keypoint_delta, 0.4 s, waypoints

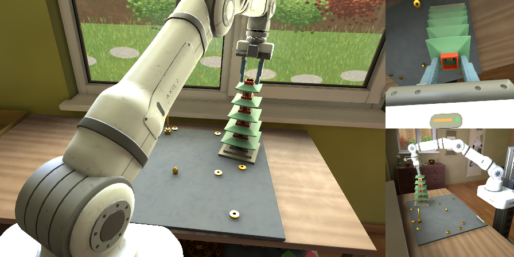R 199 292 818, -6 99 -15, 93 0 -37, 41. Base. Camera 600, 1 51 86, 100 -2 0

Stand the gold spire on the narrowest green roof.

R493481503500501500501501501 B500500500
